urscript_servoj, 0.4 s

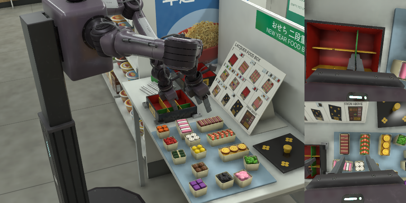R joints 103 71 -122 125 -60 -23 -37, 429 -286 175, 32 -3 -95, -8 -100 0, 63. L joints 84 0 -127 87 -49 -22 -13, 442 -31 31, 30 -4 -95, -18 -98 -1, 2. Torso joints 785. Base. Camera -360 -1399 980, 39 78 -50, 88 -48 -6
servoj([1.7955, 1.2381, -2.1291, 2.1818, -1.0475, -0.4076, -0.6436]) # right
rq_move(109) # right
servoj([1.4631, 0.0057, -2.2210, 1.5264, -0.8544, -0.3829, -0.2344]) # left
rq_move(250) # left
set_torso([0.785])
set_base([0.000, 0.000, 0.0000])

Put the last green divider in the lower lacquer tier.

servoj([1.4619, 0.0047, -2.2215, 1.5241, -0.8541, -0.3818, -0.2351]) # left
rq_move(199) # left
set_base([0.000, 0.000, 0.0002])
